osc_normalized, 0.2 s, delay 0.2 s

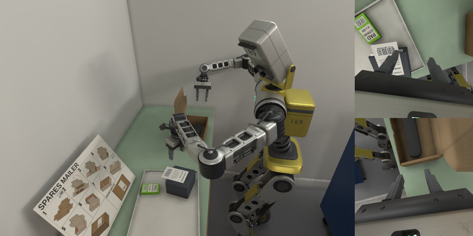R 438 -323 963, -3 44 -90, 100 6 0, 49. L 449 210 927, 13 -8 -99, -42 -91 2, 69. Base. Camera 155 1002 1641, 28 -81 -52, -95 -30 -5

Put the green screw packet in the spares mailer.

[0.000, 0.000, 0.000, 0.000, 0.000, 0.000, 0.10, 0.194, 0.215, -0.006, 0.014, 0.020, 0.385, -0.26, 0.000, 0.000, 0.000]
